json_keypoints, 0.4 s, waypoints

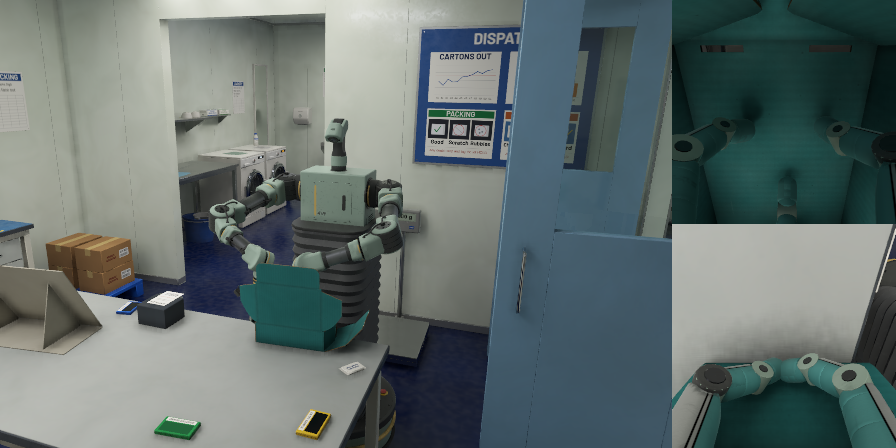R 524 -101 827, 0 0 -100, -91 42 0, 3, tips 0 -8 144, 5 0 140, -13 8 143. L 512 55 827, 0 0 -100, 81 59 0, 61, tips 0 36 147, 29 -19 147, -40 -19 148. Base. Camera 1930 635 1619, -91 -31 -26, -32 95 1
{"right": {"points": [524.2, -101.4, 946.9, 534.6, -106.0, 826.9, 513.8, -96.5, 826.9], "thumb": [0.0, -7.6, 143.7], "index": [5.2, 0.4, 140.3], "middle": [-13.2, 8.1, 143.5]}, "left": {"points": [512.0, 54.9, 946.5, 544.3, 78.6, 826.4, 478.8, 31.2, 826.7], "thumb": [0.0, 36.2, 146.7], "index": [28.8, -19.0, 147.3], "middle": [-40.1, -19.4, 148.4]}, "base": [0.0, 0.0, 0.000]}

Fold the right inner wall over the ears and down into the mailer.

{"right": {"points": [513.5, -103.0, 948.0, 522.2, -107.7, 828.0, 504.8, -97.9, 828.0], "thumb": [0.0, 7.4, 135.7], "index": [-8.8, -4.6, 132.3], "middle": [4.8, -2.9, 132.5]}, "left": {"points": [511.1, 54.6, 958.0, 542.1, 77.3, 838.0, 479.9, 32.2, 838.0], "thumb": [0.0, 35.7, 146.5], "index": [30.2, -17.9, 146.3], "middle": [-31.5, -17.6, 146.4]}, "base": [0.1, 0.0, 0.000]}
